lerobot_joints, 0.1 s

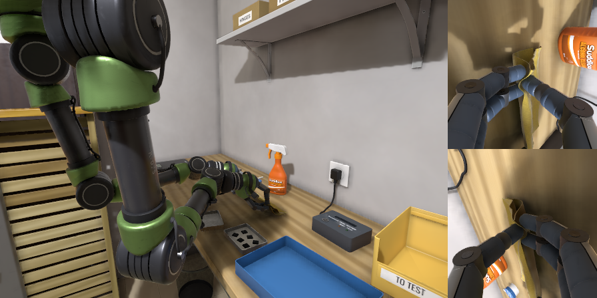R joints -28 1 97 105 56 77, 607 -120 849, 62 -26 -74, -65 35 -67, 0, tips 0 -7 146, 12 5 147, -12 5 147. L joints -15 5 92 41 -20 134, 666 22 849, 62 -27 -74, 62 -42 67, 0, tips 0 8 146, 12 -5 147, -12 -4 146. Torso joints 589. Camera -73 -571 1237, 70 67 -22, 69 -73 -2
{"right_j1.pos": -28.4, "right_j2.pos": 0.8, "right_j3.pos": 97.3, "right_j4.pos": 104.9, "right_j5.pos": 55.9, "right_j6.pos": 77.3, "right_grip.pos": 0, "right_thumb_x.pos": 0.0, "right_thumb_y.pos": -7.3, "right_thumb_z.pos": 145.9, "right_index_x.pos": 11.5, "right_index_y.pos": 5.4, "right_index_z.pos": 146.9, "right_middle_x.pos": -11.5, "right_middle_y.pos": 4.6, "right_middle_z.pos": 146.9, "left_j1.pos": -15.3, "left_j2.pos": 5.5, "left_j3.pos": 91.9, "left_j4.pos": 40.5, "left_j5.pos": -20.1, "left_j6.pos": 134.1, "left_grip.pos": 0, "left_thumb_x.pos": 0.0, "left_thumb_y.pos": 8.1, "left_thumb_z.pos": 145.6, "left_index_x.pos": 11.5, "left_index_y.pos": -4.9, "left_index_z.pos": 146.7, "left_middle_x.pos": -11.5, "left_middle_y.pos": -4.0, "left_middle_z.pos": 146.3, "t1.pos": 589.4}

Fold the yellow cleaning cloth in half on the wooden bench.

{"right_j1.pos": -31.2, "right_j2.pos": -1.4, "right_j3.pos": 95.6, "right_j4.pos": 101.2, "right_j5.pos": 57.6, "right_j6.pos": 82.9, "right_grip.pos": 0, "right_thumb_x.pos": 0.0, "right_thumb_y.pos": 2.3, "right_thumb_z.pos": 141.8, "right_index_x.pos": 11.5, "right_index_y.pos": -1.9, "right_index_z.pos": 143.9, "right_middle_x.pos": -11.5, "right_middle_y.pos": -2.6, "right_middle_z.pos": 143.9, "left_j1.pos": -14.8, "left_j2.pos": 1.9, "left_j3.pos": 92.0, "left_j4.pos": 49.7, "left_j5.pos": -17.7, "left_j6.pos": 124.6, "left_grip.pos": 0, "left_thumb_x.pos": 0.0, "left_thumb_y.pos": -1.9, "left_thumb_z.pos": 141.1, "left_index_x.pos": 11.5, "left_index_y.pos": 2.2, "left_index_z.pos": 143.9, "left_middle_x.pos": -11.5, "left_middle_y.pos": 2.4, "left_middle_z.pos": 143.2, "t1.pos": 589.5}
